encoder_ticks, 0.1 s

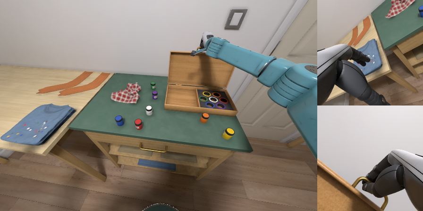R joints 104 34 -88 57 14 -39 76, 839 -345 270, 69 -19 -69, 67 -18 72, 0, tips 14 41 123, 19 50 125, 4 48 124. L joints -22 56 80 133 86 -101 10, 312 474 200, 0 0 -100, -100 0 0, 96, tips 15 12 123, 21 -106 124, 4 -106 125. Torso joints 212. Base. Head -7 45. Camera 191 -10 468, 70 -9 -70, -12 -99 0
3226,2437,1051,2700,2209,1601,2917,0,14,41,123,19,50,125,4,48,124,1795,2690,2961,3560,3031,898,2160,96,15,12,123,21,-106,124,4,-106,125,212,0,0,2048,1969,2557

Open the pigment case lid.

3228,2434,1051,2692,2213,1605,2913,0,14,46,122,19,47,124,4,48,123,1795,2688,2961,3560,3031,899,2158,96,15,12,123,21,-106,124,4,-106,125,213,0,0,2048,1970,2557
